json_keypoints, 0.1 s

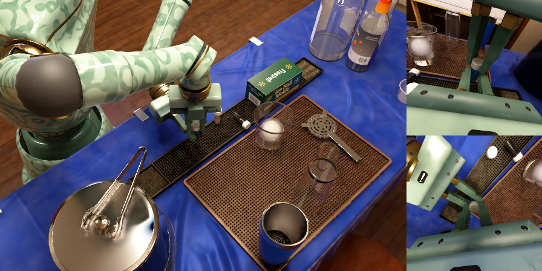R 499 -233 130, 0 0 -100, 99 11 0, 21. L 498 -232 97, 64 -71 -29, -74 -67 1, 16. Camera 544 -777 840, -3 59 -81, 100 6 0
{"right": {"points": [498.3, -233.3, 249.6, 478.4, -235.3, 129.6, 518.7, -230.6, 129.7]}, "left": {"points": [421.5, -146.5, 132.6, 485.0, -243.7, 97.4, 511.8, -219.4, 97.2]}}

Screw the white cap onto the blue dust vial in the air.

{"right": {"points": [498.1, -234.6, 250.0, 471.6, -236.3, 129.9, 524.8, -230.2, 130.0]}, "left": {"points": [420.9, -147.6, 132.8, 489.9, -239.7, 97.5, 504.8, -226.4, 97.4]}}
